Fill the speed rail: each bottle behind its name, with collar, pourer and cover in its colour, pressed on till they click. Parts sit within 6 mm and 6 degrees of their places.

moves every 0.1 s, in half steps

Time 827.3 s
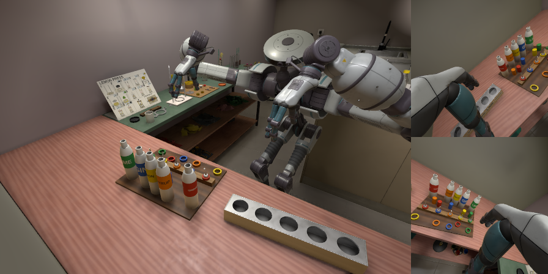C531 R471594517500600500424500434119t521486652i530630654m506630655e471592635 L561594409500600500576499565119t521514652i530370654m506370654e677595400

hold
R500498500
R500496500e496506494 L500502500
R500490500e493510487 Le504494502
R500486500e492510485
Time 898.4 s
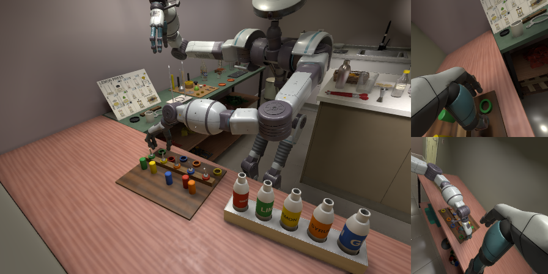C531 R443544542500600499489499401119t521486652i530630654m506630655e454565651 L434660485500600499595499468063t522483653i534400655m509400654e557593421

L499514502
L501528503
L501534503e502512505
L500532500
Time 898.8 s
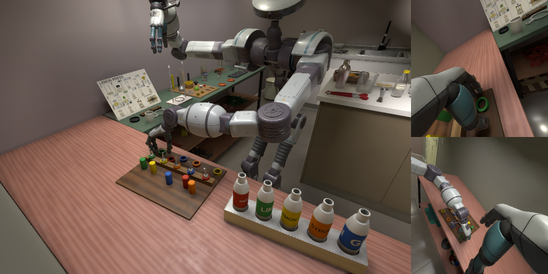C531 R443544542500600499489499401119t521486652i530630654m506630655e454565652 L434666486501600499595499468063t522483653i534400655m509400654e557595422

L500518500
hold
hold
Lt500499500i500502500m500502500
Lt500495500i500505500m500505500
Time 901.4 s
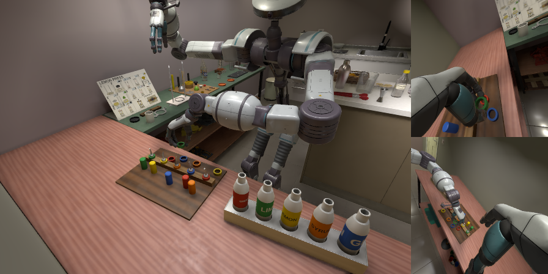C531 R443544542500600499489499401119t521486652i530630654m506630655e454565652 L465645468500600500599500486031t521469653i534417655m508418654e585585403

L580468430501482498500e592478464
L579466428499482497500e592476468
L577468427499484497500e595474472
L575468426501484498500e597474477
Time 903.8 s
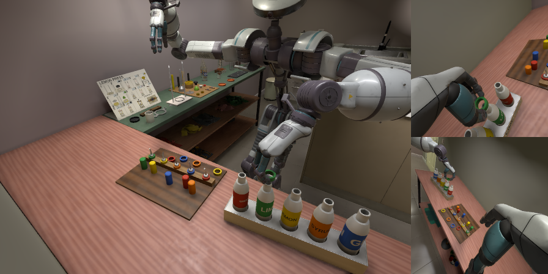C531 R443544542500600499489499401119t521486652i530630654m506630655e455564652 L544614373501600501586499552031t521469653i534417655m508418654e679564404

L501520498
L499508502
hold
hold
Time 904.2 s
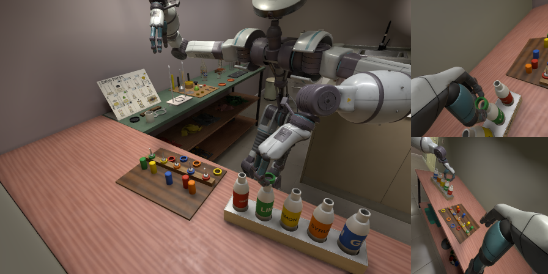C531 R443544542500600499489499401119t521486652i530630654m506630655e455564652 L543615373501600501585499552031t521469653i534417655m508418654e679564404

L499504497
L498508495502500501500
L499514497
L500520500502500501500
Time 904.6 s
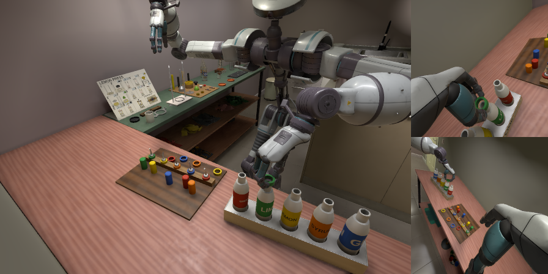C531 R443544542500600499489499401119t521486652i530630654m506630655e455564652 L543618373500600501586499552031t521469653i534417655m508418654e679565404

L500528500
L500532500
L500534500
L500532500
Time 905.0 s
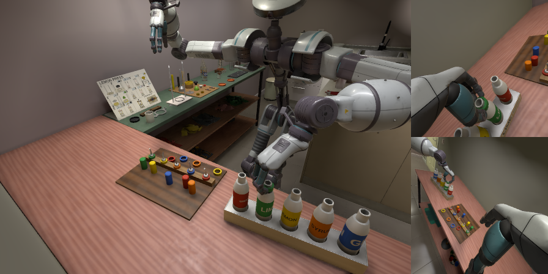C531 R443544542500600499489499401119t521486652i530630654m506630655e455564652 L543624373500600502586499552031t521469653i534417655m508418654e679566404

L500520500
hold
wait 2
Lt502491499i499506499m500502500
Lt501497500i500502500m500501500
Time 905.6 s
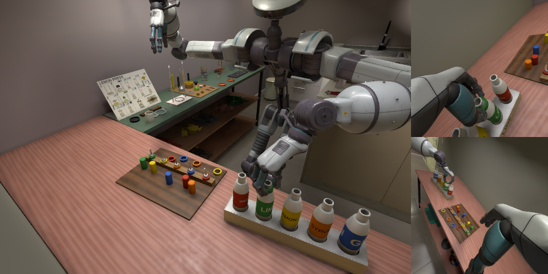C531 R443544542500600499489499401119t521486652i530630654m506630655e455564652 L543625373500600502586499552031t521469653i534417655m508419654e679567404

L500506500t500501500i500499500m500499500
hold
Lt500501500i500499500m500499500
Li500499500m500499500
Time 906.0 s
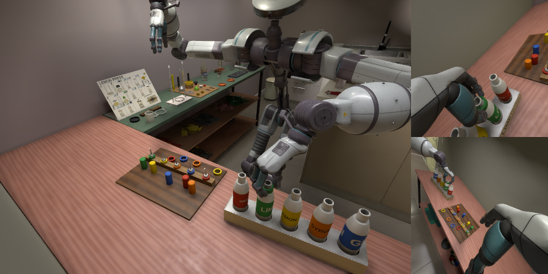C531 R443544542500600499489499401119t521486652i530630654m506630655e455564652 L543626373500600502586499552034t521471654i534416655m508417654e679567404

Lt500503500i500497500m500497500
Lt500506500i500492500m500492500
Lt500507499m500491500
Lt500503500
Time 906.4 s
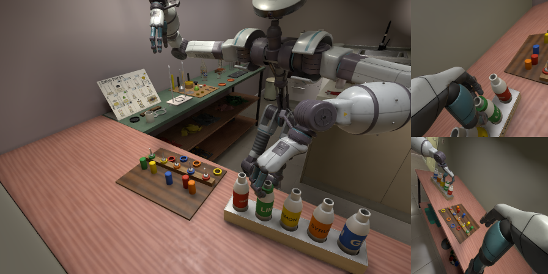C531 R443544542500600499489499401119t521486652i530630654m506630655e455564652 L543626373500600502586499552048t521477653i534408655m508409654e679567404

hold
hold
L500496500
L500478500
L502456501
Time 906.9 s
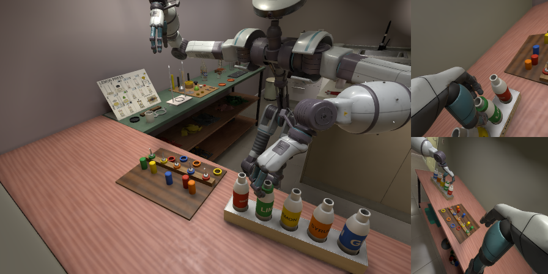C531 R443544542500600499489499401119t521486652i530630654m506630655e455564652 L543624373500600502586499552049t521477653i534408655m508407654e679566404

L503434508e500480500
L504426518500504500500
L508444538500512500500
L511478557500518500500
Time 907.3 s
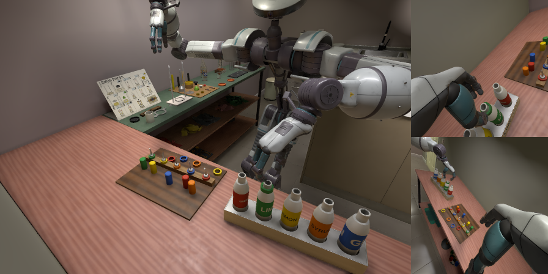C531 R443544542500600499489499401119t521486652i530630654m506630655e455564652 L544611377500600501587500549049t521477653i534408655m508407654e680563405

L508514573500526500500
L502536584500530500500
L491550589500532500500
L477554589500532500500
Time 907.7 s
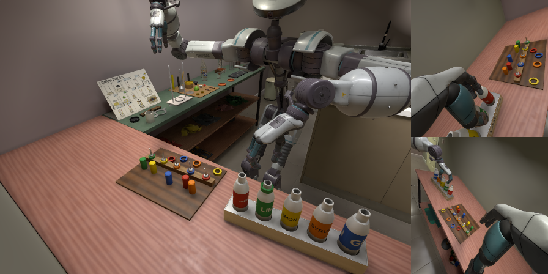C531 R443544542500600499489499401119t521486652i530630654m506630655e455564652 L544616394500600500595500530049t521477653i534408655m508407654e683564406

L469556588501532498500
L466556586501532498500e462514483
L462556584502534501500e455516482
L459554582502534501500e446516479
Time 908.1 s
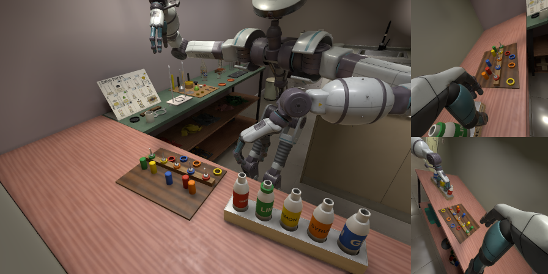C531 R443544542500600499489499401119t521486652i530630654m506630655e454564652 L538627410501600500600499509049t521477653i534408655m508407654e676567403

L455554580500532500500
L451552579500532500500
L449554575500532500500
L443554570500532500500
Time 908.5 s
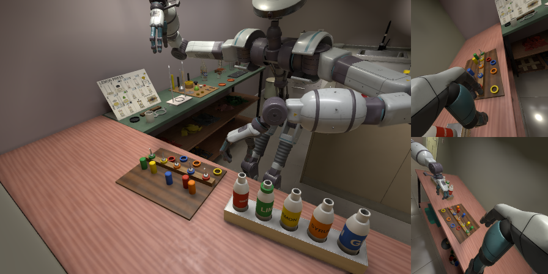C531 R443544542500600500489500401119t521486652i530630654m506630655e454565651 L526640429501600500598499482049t521477653i534408655m508407654e661573398

L433552562500532500500
L426550553501532503500e401530488
L431558539501526503500
L444562528500518500500
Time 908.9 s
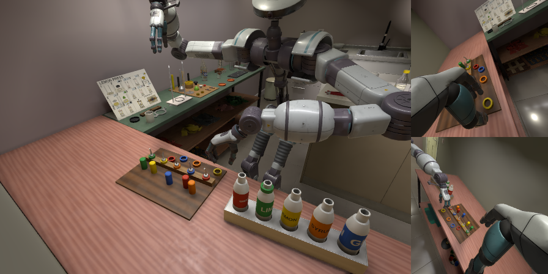C531 R442544542500600500489500401119t521486652i530630654m506630655e454565652 L511651440500600499592499461049t521477653i534408655m508407654e641580395

L469556518
L488538505499502502500
L500520500
hold
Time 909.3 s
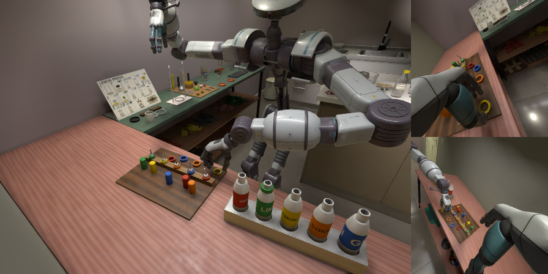C531 R443544542500600499489499401119t521486652i530630654m506630655e454565652 L507660442501600499590499457049t521477653i534408655m508407654e635585395

hold
hold
L501514498
L501528498
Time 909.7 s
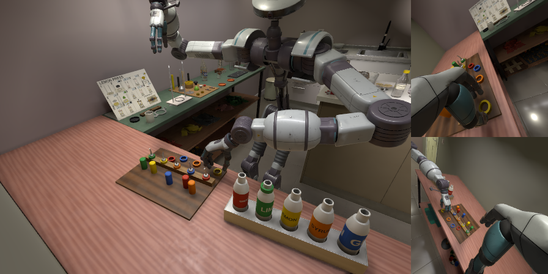C531 R443544542500600499489499401119t521486652i530630654m506630655e454565652 L507660442500600499590499457049t521477653i534408655m508407654e635586395

L501534498
L501530498
L501518498
hold
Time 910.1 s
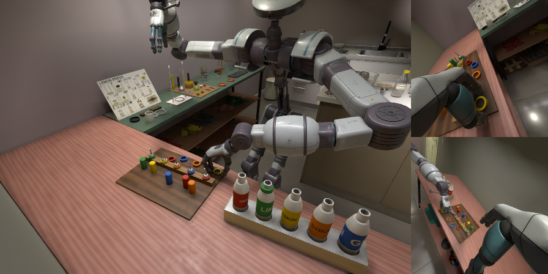C531 R443544542500600499489499401119t521486652i530630654m506630655e454565652 L507667441501600499590499457049t521477653i534408655m508407654e635588396

L500502500
hold
Lt500496500i500503500m501501501
Lt500493500i500507500m501504501
Lt500490500i500510500m500508501
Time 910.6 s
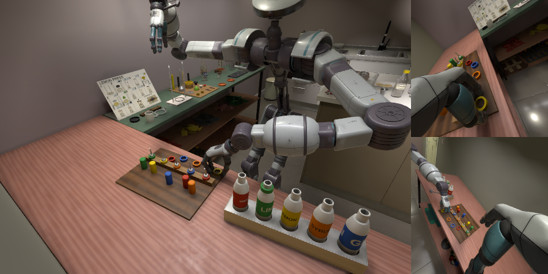C531 R443544542500600499489499401119t521486652i530630654m506630655e454565652 L507667442500600499590500457041t521472654i534411655m509410655e635588396

Lt500494500i500507500m500510500
Lt500495500i500507500m500506500
Lt500501499i500502499m500506499
Lt501495499i499505499m500502499
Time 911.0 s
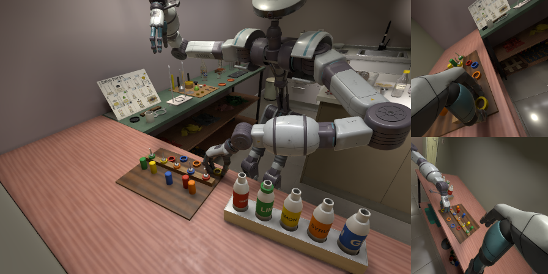C531 R443544542500600499489499401119t521486652i530630654m506630655e454565652 L507667442500600499590500457033t521470654i534416655m509417655e635588396

Lt501490498i499506498m500503498
L500498500t502485497i499507498m500504498
L501478498e502482496
L505452494m500505498
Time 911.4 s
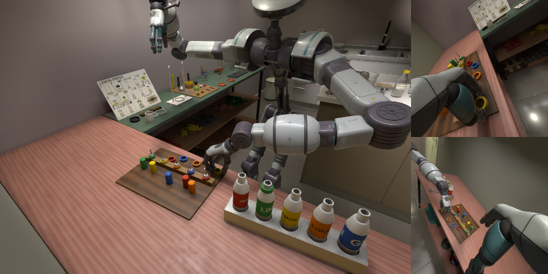C531 R443544542500600499489499401119t521486652i530630654m506630655e454565652 L507666442500600499590499457031t521468653i534416655m509417654e635587396

L521430477500494500500
L542426461501486498500
L558428442500478500500
L567440433500472500500
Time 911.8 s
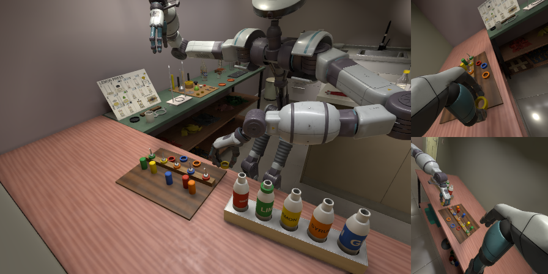C531 R443544542500600499489499401119t521486652i530630654m506630655e455564652 L517649432500600499595499468031t521468653i534416655m509417654e647579396

L570448428500470500500e597460513
L568448427501470498500e595460516
L566448426501470498500e586462521
L566448426500468500500
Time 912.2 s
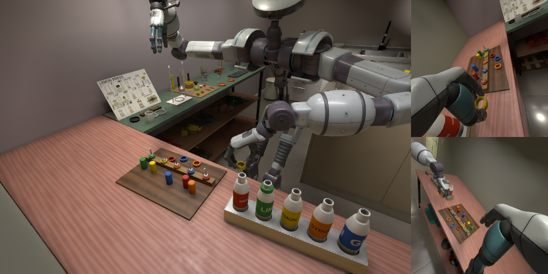C531 R443544542500600499489499401119t521486652i530630654m506630655e454565652 L532638416500600500600500491031t521468653i534416655m509417654e667571400

L566448426500468500500
L566448426500470500500
L567448424501470498500
L566448423501470498500
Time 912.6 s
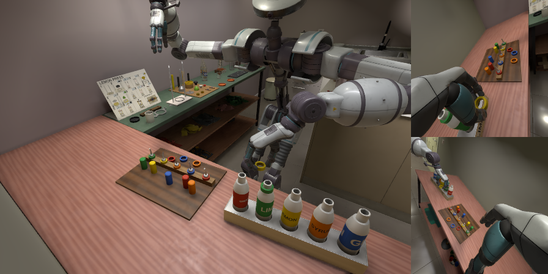C531 R443544542500600499489499401119t521486652i530630654m506630655e454565652 L547626401500600500599500513031t521468653i534416655m509417654e684566407

L562450421498470499500
L560450421498468499500
L555448418500468500500
L549448413501470498500
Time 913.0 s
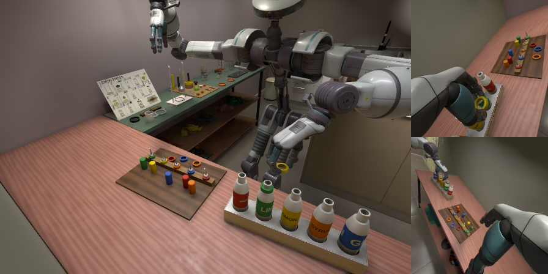C531 R443544542500600499489499401119t521486652i530630654m506630655e454565652 L559615384500600500593500536031t521468653i534416655m509417654e695562413

L532452406499470497500
L511462407498470499500
L498486420498478499500
L494514441498486499500
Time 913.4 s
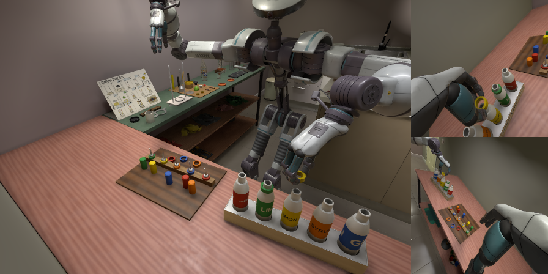C531 R443544542500600499489499401119t521486652i530630654m506630655e454565652 L563610366501600501585499552031t521468653i534416655m509417654e694562413

L494532468
L496534489
L500522500
L499510502500500500500
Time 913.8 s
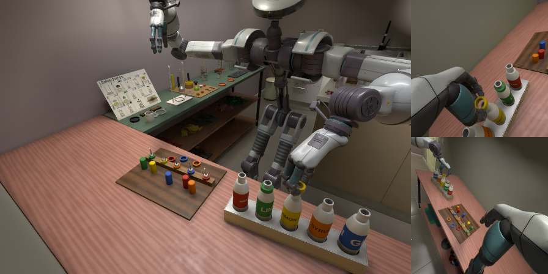C531 R443544542500600499489499401119t521486652i530630654m506630655e454565652 L562615363501600500584499554031t521468653i534416655m509417654e693563412

L499502502
hold
hold
L500506500
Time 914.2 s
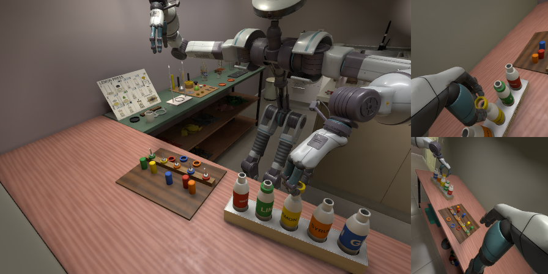C531 R443544542500600499489499401119t521486652i530630654m506630655e454565652 L562615363501600500584499554031t521468653i534416655m509417654e693563412

L498512499
L497518501
L499522502
L500528500
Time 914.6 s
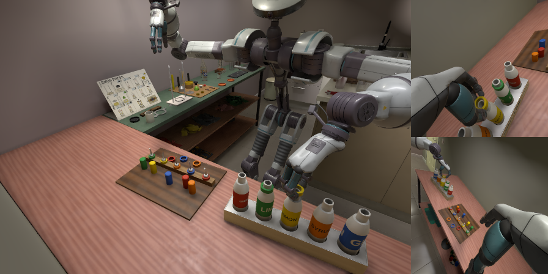C531 R443544542500600499489499401119t521486652i530630654m506630655e454565652 L562619363501600500584499554031t521468653i534416655m509417654e693563411

L501532498
L500534500
L500530500
L500520500
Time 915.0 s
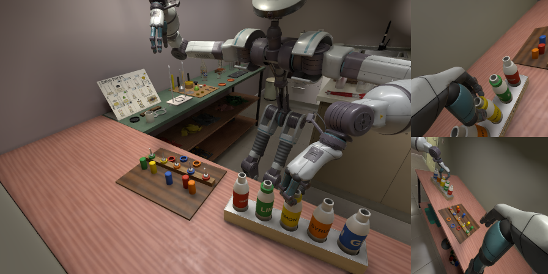C531 R443544542500600499489499401119t521486652i530630654m506630655e454565652 L562625363501600500584499554031t521468653i534417654m509417654e692564411

hold
hold
hold
Lt501491498i499505499m499504499
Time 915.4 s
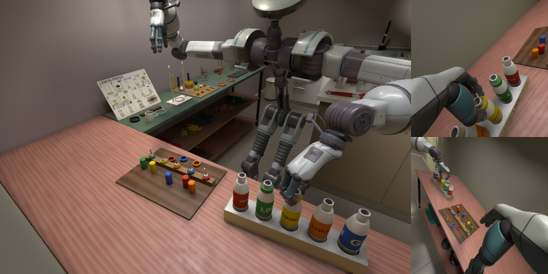C531 R443544542500600499489499401119t521486652i530630654m506630655e454565652 L562625363501600500584499554031t521468653i534417654m509417654e692564411

Lt500497500i500502500m500501500
Lt500501500i500499500m500499500
hold
Li500499500m500499500
Lt500501500i500499500m500499500
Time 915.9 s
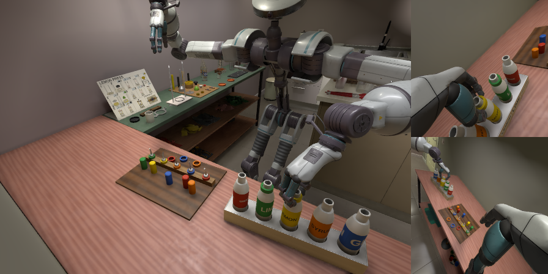C531 R443544542500600499489499401119t521486652i530630654m506630655e454565652 L562626363501600500584499554034t521470653i534415655m509416654e692564411

Lt500503500i500497500m500497500
Lt500507500i500492500m500492500
Lt501507500i499493500
Lt501504500
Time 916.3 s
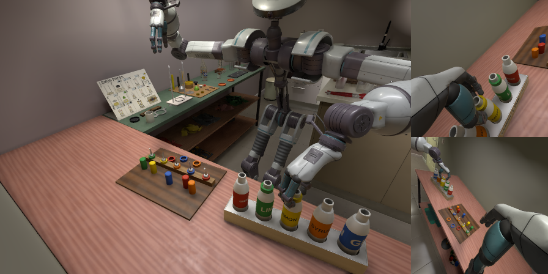C531 R443544542500600499489499401119t521486652i530630654m506630655e454565652 L562626363501600500584499554046t521475653i534408655m509409654e692564411

hold
hold
L500496500
L500476500
